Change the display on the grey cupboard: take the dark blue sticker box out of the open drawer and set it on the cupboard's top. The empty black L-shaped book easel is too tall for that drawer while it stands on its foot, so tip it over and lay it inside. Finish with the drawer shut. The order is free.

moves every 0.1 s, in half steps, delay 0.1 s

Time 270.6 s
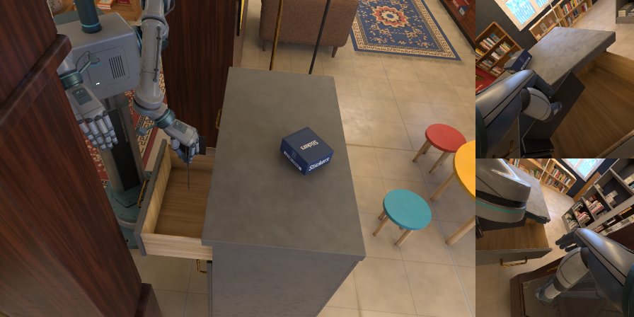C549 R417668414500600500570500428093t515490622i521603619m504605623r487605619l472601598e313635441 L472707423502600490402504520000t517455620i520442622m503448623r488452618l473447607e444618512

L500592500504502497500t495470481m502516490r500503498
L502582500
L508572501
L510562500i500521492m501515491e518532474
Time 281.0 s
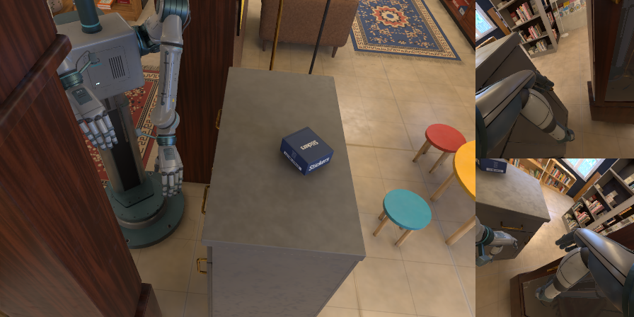C549 R417668414500600500570500428093t515490622i521603619m504605623r487605619l472601598e313635441 L449736424477597489457500590093t515510622i521397619m504395623r488394619l472398598e457626509

hold
hold
hold
hold
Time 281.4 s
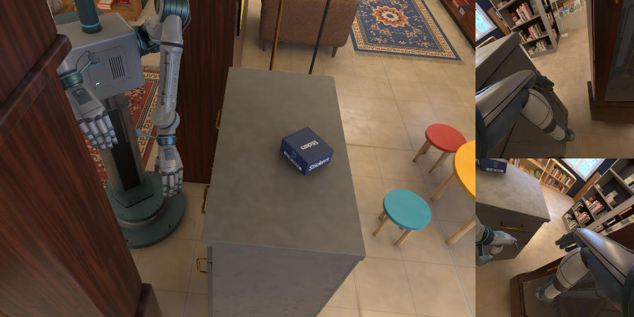C549 R417668414500600500570500428093t515490622i521603619m504605623r487605619l472601598e313635441 L449736424477597489457500590093t515510622i521397619m504395623r488394619l472398598e457626509

done
